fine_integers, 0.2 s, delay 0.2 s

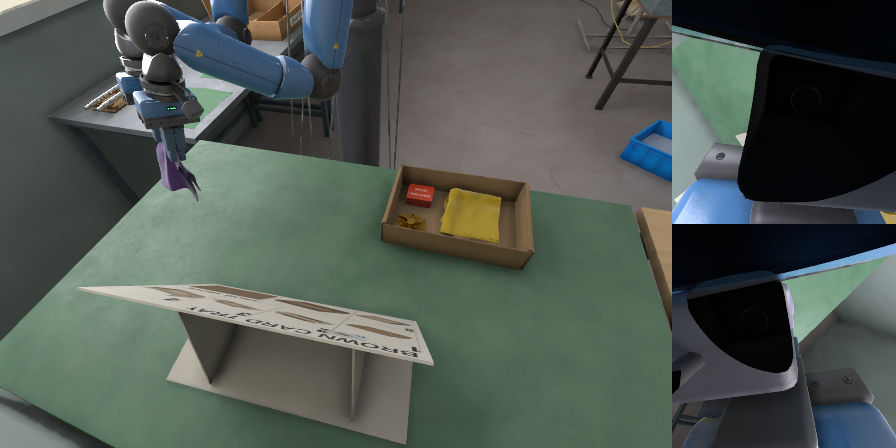R 505 47 213, 29 9 -95, 96 -2 29, 3. L 504 136 210, 28 -9 -95, -96 1 -28, 6. Base. Camera 566 768 578, -36 -53 -76, -76 64 -9
50465,4669,21272,21088,20946,4105,320,50442,13561,20957,-20742,21339,-4010,637,0,0,0

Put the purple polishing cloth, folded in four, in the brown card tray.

50436,4742,21286,21058,20958,4097,74,50414,13637,20969,-20746,21335,-4024,761,-1783,2765,488
